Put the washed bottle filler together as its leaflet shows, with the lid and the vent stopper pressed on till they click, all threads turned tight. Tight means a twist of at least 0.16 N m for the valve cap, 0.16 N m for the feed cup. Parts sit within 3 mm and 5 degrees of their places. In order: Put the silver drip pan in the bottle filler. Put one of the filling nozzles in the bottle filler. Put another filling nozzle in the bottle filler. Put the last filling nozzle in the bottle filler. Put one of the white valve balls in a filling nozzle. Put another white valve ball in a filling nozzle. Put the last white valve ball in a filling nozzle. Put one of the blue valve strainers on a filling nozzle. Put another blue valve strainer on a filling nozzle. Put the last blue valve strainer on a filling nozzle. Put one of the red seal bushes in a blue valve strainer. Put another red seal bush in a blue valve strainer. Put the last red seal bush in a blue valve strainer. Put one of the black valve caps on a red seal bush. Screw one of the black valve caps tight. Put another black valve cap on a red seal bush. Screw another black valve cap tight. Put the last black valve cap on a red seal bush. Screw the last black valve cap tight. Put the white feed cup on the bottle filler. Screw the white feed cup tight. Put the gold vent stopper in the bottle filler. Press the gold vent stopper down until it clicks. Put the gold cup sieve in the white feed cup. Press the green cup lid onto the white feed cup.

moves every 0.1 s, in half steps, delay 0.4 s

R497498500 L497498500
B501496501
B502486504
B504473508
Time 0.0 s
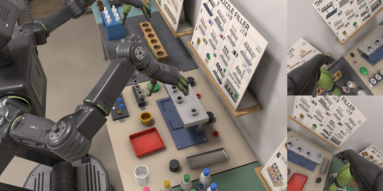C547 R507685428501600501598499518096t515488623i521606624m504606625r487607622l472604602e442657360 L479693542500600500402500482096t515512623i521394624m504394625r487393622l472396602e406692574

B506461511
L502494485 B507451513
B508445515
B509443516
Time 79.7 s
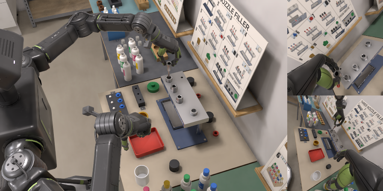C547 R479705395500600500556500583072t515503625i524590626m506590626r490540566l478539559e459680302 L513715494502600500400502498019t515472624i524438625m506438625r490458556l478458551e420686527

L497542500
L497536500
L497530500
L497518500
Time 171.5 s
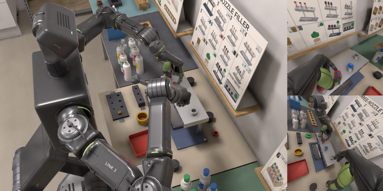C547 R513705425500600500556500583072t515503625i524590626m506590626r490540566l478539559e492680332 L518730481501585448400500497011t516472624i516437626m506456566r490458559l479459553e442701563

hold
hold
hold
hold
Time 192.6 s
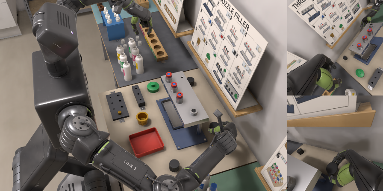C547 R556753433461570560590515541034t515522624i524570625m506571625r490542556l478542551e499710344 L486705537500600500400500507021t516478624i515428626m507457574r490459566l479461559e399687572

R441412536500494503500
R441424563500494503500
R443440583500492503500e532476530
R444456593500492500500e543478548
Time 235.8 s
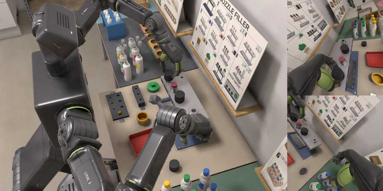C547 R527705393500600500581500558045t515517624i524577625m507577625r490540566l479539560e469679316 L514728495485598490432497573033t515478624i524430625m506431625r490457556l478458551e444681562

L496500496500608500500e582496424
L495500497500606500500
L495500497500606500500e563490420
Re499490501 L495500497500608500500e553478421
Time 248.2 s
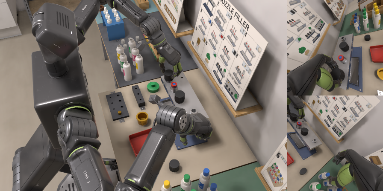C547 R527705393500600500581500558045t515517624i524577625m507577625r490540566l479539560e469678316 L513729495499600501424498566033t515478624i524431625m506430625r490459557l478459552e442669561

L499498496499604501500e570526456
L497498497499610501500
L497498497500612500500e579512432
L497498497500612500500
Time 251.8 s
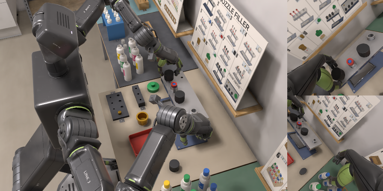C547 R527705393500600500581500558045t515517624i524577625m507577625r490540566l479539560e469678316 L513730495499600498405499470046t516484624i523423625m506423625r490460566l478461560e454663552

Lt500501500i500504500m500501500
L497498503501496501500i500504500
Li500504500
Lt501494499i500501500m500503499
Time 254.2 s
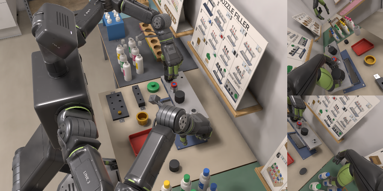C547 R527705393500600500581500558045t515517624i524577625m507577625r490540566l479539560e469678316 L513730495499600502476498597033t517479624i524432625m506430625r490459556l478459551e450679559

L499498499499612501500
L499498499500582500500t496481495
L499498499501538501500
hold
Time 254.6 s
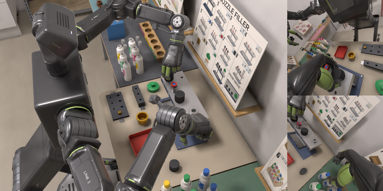C547 R527705393500600500581500558045t515517624i524577625m507577625r490540566l479539560e469678316 L513730495501600501553498585033t517478624i524431625m506430625r490457556l478459551e465682546

hold
Lt497482496
L499498496500502500500t499491499i499505499m500505499
L499498496500500500500t501500500i500499500m500499500
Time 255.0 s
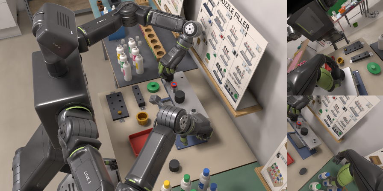C547 R527705393500600500581500558045t515517624i524577625m507577625r490540566l479539560e469678316 L513730495501600501586499551033t516478624i524431625m506429625r490457556l478459551e471683539

L500498497500484500500t500502500i500497500m500498500e497496505
L501498499501460501500t499504500i500496500m500496500
L500498500501432501500t499505500i499493500m500495500r500502502l500501501e465498542
L497498503500408500500t499503500r500501504l500501503
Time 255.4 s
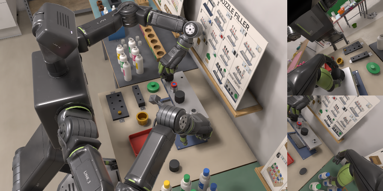C547 R527705393500600500581500558045t515517624i524577625m507577625r490540566l479539560e469678316 L513730495501600501586499550034t516479624i524431626m506429626r490457556l478459551e471683539

L496498504500400500500r500503505l501503504e434492567
L496496501500396500500i500500499r500501506l501501505
L497496500500398500500i500501500
L497496500499400499500r500499503l500500502e434482546
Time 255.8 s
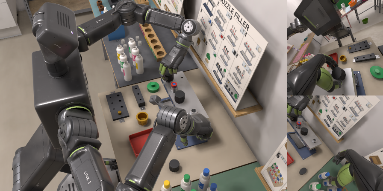C547 R527705393500600501581500558045t515517624i524577625m507577625r490540566l479539560e469678316 L514730494501600502563498578044t515483624i524424626m506424626r490458557l478459552e465682547

L497496500499402499500r500500502l500500502
L497496500497406500500r500500502e451454520
L497498500497416500500l500500502
L497498500500424500500e476444497
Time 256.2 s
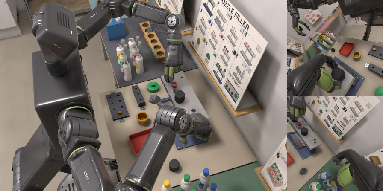C547 R527705393500600500581500558045t515517624i524577625m507577625r490540566l479539560e469678316 L514730495499600502483498598046t515484624i524423625m506423626r491460564l479461557e450679559

L496498498500428500500
L496496498500430500500
L497498500500430500500e509496495
L499498501500428500500e522514494
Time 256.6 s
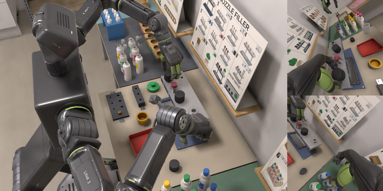C547 R527705393500600500581500558045t515517624i524577625m507577625r490540566l479539560e469678316 L514730495499600501433499574046t515484624i524423626m506423626r491460565l478461559e442669561

L500498503500418500500
L500498503501408501500
L500498500501402501500
L499498499503398500500e569472433
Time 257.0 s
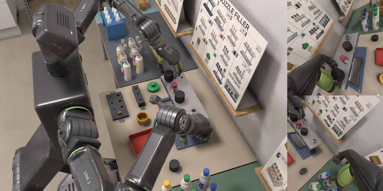C547 R527705393500600501581500558045t515517624i524577625m507577625r490540566l479539560e469678316 L513730495498600500405498530046t515484624i524423626m506423626r491460566l478461559e443665560

L497498500503396500500
L497498503501396501500t500496500i500504500m500504500e565482423
L497498503501396501500t500495500i500506500m500506500
L498500504501400501500t500495500i500506500m500506500
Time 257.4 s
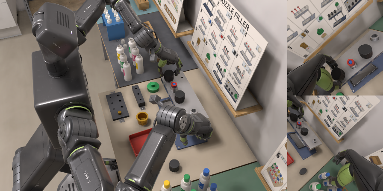C547 R527705393500600500581500558045t515517624i524577625m507577625r490540566l479539560e469678316 L514730495499600499407498464046t515484624i524423626m506423626r491460566l478461559e455661549

L497500503501432501500t500496500i500506500m500506500
Lt500501500i500506500m500501500
Lt502490498i499505499m500505498l501500499
L496498501499500501500t503475494i498510497m500511496r499500497l501500497
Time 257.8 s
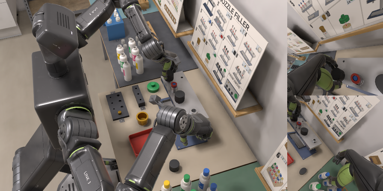C547 R527705393500600500581500558045t515517624i524577625m507577625r490540566l479539560e469678316 L514730495500600499457499410038t515480624i524428626m506427626r491460566l478461559e467660535

Lt504470491i498513496m499514495
L497498500500502500500t503475493i499512496m499511496r500500497l501500497
L499498501500536500500t503475493i498514496m500513496r500500497l501500498e485490516
L499498501499580499500l500500498
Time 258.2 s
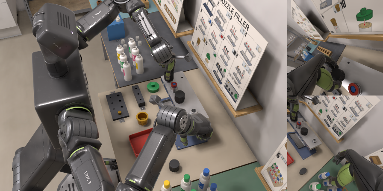C547 R527705393500600500581500558045t515517624i524577625m507577625r490540566l479539560e469678316 L514730495500600499477499403035t514480624i524431626m506430625r490460565l479461559e469660533

L499498501499604499500t502475493r500500497l500500498
L499498501499608499500t502473492m500514495l500500498e438508574
L500498500499610499500t502469490i498516495m499515494r500499497l500499498
L499498499499610499500t502466488i498518495m499516494l500499498e427524571
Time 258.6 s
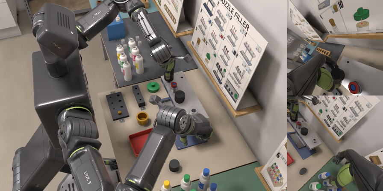C547 R527705393500600501581500558045t515517624i524577625m507577625r490540566l479539560e469678316 L514730495499600499460499409033t515478624i524431625m506430625r490460561l479461555e465659538

L499498499499604499500t502464487m500517493
L499498499499594499500r500499499l500499499e445516544
L500498500497586500500r500499499
L500498500497578500500
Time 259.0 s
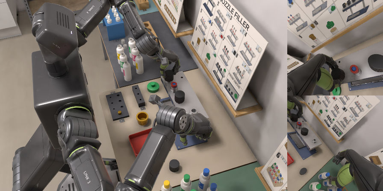C547 R527705393500600501581500558045t515517624i524577625m507577625r490540566l479539560e469678316 L514730495498600500406498466032t516478624i524431625m506431625r490459558l479460553e451662553

L500498500499576499500r499499499l500499499
L500498500499574499500
L500498500499576499500e511560509
L500498500499578499500e524572503
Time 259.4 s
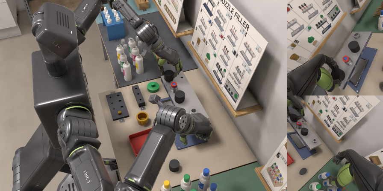C547 R527705393500600500581500558045t515517624i524577625m507577625r490540566l479539560e469678316 L514730495498600500406498533032t515478624i524432625m507431625r490458557l478459551e442666561

L500498500499584499500
L500498500500596500500
L499498499499604501500
L499498499499610501500e575518446
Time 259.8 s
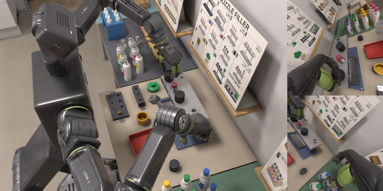C547 R527705393500600500581500558045t515517624i524577625m507577625r490540566l479539560e469678316 L513730495499600501437498578032t515478624i524432625m507431625r490458556l478458551e444677562

L499498499499612501500
L499498499500612500500
L499498499500592500500e562502437
L499498499499548501500
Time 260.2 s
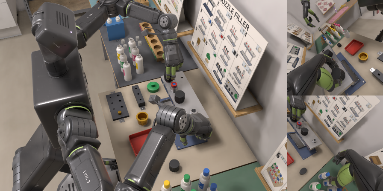C547 R527705393500600500581500558045t515517624i524577625m507577625r490540566l479539560e469678316 L513730495500600502504498600032t516478624i525431626m507431625r490458556l478458551e456684555

hold
L497498500501502501500t499465488i497519494m499516494r500499500
hold
L499498499501518501500
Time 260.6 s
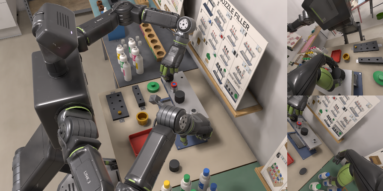C547 R527705393500600500581500558045t515517624i524577625m507577625r490540566l479539560e469677316 L513730495501600501567499574032t517478624i525431626m507431625r490458556l478458551e467685544

L499498499500556500500
L497498497500566500500e532488455
L497498497501538501500
hold
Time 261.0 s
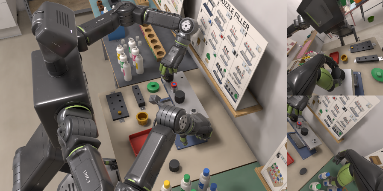C547 R527705393500600500581500558045t515517624i524577625m507577625r490540566l479539560e469677316 L513730495501600501570499572032t516477624i525431626m506430625r490457556l478458551e468685543

hold
L496498498500540500500e516474473
L496498498500574500500e524448452
L497498497501556501500
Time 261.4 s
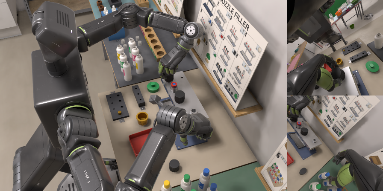C547 R527705393500600500581500558045t515517624i524577625m507577625r490540566l479539560e469677316 L513730495501600501589499545032t516477624i525431626m506430625r490457556l478458551e472684538

hold
hold
hold
L496498498501504501500t500473492i497514496m500513496e502492493
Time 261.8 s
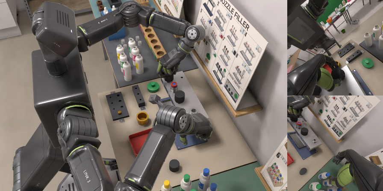C547 R527705393500600500581500558045t515517624i524577625m507577625r490540566l479539560e469677316 L513730495501600500599499515032t516477624i525431626m506430625r490457556l478458551e475677532

Lt500491498i499505499m500505499e500484492
Lt500501500i500499500m500499500
L497498500501498501500t500503500i500497500m500497500e502490493
L499498499501482501500t499504500i500495500m500495500e497492500
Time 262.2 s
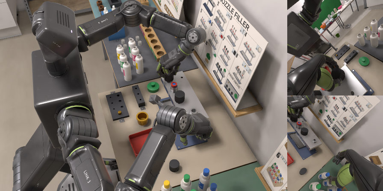C547 R527705393500600500581500558045t515517624i524577625m507577625r490540566l479539560e469677316 L513730495501600500599499511032t515477624i525431626m506430625r490457556l478458551e475676531

L500498500500460500500t499506500i499493500m500492500r500502503l501502504
L500498503500434500500t499504500m500496500r500501503l500501503
L497498503500414500500t500501500i499498499m500499499r500502506l501502506
L494498503500404500500t500499500r500500504l500501503
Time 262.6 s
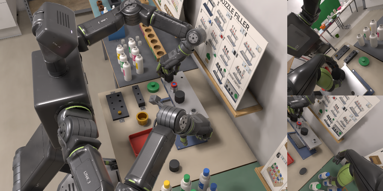C547 R527705393500600501581500558045t515517624i524577625m507577625r490540566l479539560e469677316 L513730495501600501599499512038t516480624i525428626m507428626r490457556l478458551e475674531

L494496503500402500500t500494500i500506500m500506500r500501506l501501505e447496566
L497496500500402500500i500504500m500505500
L497498497500408500500t500495500i500505500m500505500e440486556
L496498498499440501500t500496500i500505500m500505500
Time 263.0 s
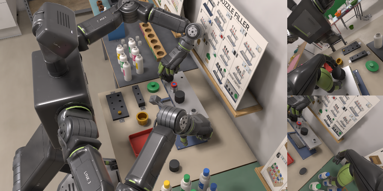C547 R527705393500600500581500558045t515517624i524577625m507577625r490540566l479539560e469677316 L514730495501600501574499567046t515484624i524423625m507423625r490459562l478461556e468676541

Lt501500500m500505500
L496498498i500505500m500505500
Lt503486497i499505499m499505498r500500499l500500499
Lt504471492i498510497m499510495r500500497l500500497
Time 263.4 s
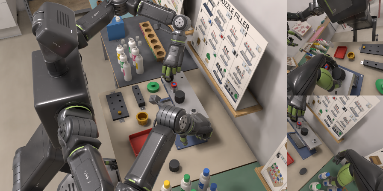C547 R527705393500600501581500558045t515517624i524577625m507577625r490540566l479539560e469677316 L514730495500600501524499597037t514480625i524428625m507429625r490460566l479461559e458673552

L496498501499506499500t505461486i498515495m499514493l501500497
L496498501499530499500t505463487r500500497
L494498500500558500500i498517495m500515494r500500497l501499498
L494498500500574500500l501500498e552508451
